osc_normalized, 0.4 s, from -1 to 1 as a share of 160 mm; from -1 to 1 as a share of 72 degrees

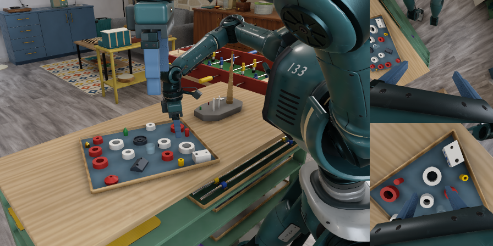R 396 -321 89, -10 0 -100, -12 99 1, 67. L 383 163 452, 0 0 -100, 0 100 0, 110. Base. Camera 308 679 622, 6 -89 -45, -100 -6 -1

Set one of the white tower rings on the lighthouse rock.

[-0.092, 0.074, -0.097, 0.016, -0.068, 0.123, -0.22, 0.000, 0.000, 0.000, 0.000, 0.000, 0.000, -1.00, 0.000, 0.000, 0.000]
